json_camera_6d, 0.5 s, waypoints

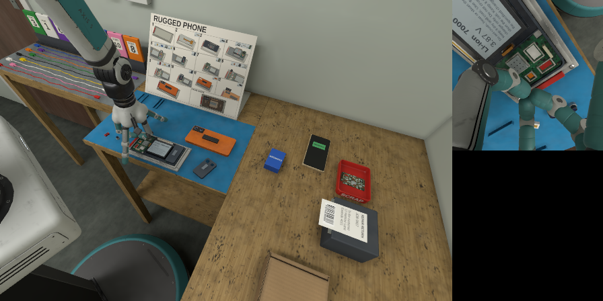R -296 -49 748, -5 62 78, -90 -36 23, 3, tips 0 -9 133, 107 -35 134, 6 7 133, -7 8 133, -103 -34 137. Base. Camera 604, 4 -62 -79
{"arm": {"position": [-0.296, -0.049, 0.748], "rotation": [-0.424, 0.699, -0.576, -0.904, -0.359, 0.230], "gripper": 0.003, "thumb": [0.000, -0.009, 0.133], "index": [0.107, -0.035, 0.134], "middle": [0.006, 0.007, 0.133], "ring": [-0.007, 0.008, 0.133], "little": [-0.103, -0.034, 0.137]}, "base": [0.000, 0.000, 0.000]}

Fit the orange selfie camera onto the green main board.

{"arm": {"position": [-0.317, -0.065, 0.762], "rotation": [-0.424, 0.699, -0.576, -0.904, -0.359, 0.230], "gripper": 0.000, "thumb": [0.000, -0.006, 0.131], "index": [0.107, -0.035, 0.135], "middle": [0.004, 0.006, 0.131], "ring": [-0.005, 0.006, 0.132], "little": [-0.108, -0.035, 0.133]}, "base": [0.000, 0.000, 0.000]}
